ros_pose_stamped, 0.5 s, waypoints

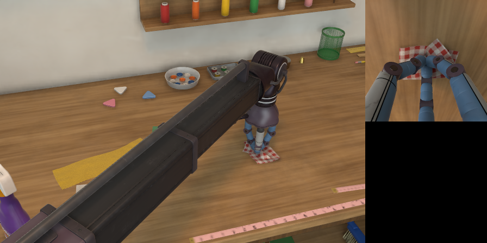R 956 -102 823, 0 0 -100, 94 33 0, 0, tips 0 -8 148, 6 4 149, -6 4 148. Camera 84 -362 1580, 69 39 -60, 49 -87 0
pose: {position: {x: 0.9561, y: -0.1023, z: 0.8226}, orientation: {x: 0.578, y: 0.816, z: 0.000, w: 0.000}}
gripper: {position: 0.0000}
thumb: {thumb_x: 0.0000, thumb_y: -0.0084, thumb_z: 0.1478}
index: {index_x: 0.0059, index_y: 0.0037, index_z: 0.1486}
middle: {middle_x: -0.0057, middle_y: 0.0045, middle_z: 0.1481}

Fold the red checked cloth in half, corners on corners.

pose: {position: {x: 0.9583, y: -0.1025, z: 0.8206}, orientation: {x: 0.567, y: 0.824, z: -0.001, w: 0.001}}
gripper: {position: 0.0521}
thumb: {thumb_x: 0.0000, thumb_y: 0.0257, thumb_z: 0.1223}
index: {index_x: -0.0343, index_y: -0.0197, index_z: 0.1069}
middle: {middle_x: 0.0320, middle_y: -0.0190, middle_z: 0.1079}
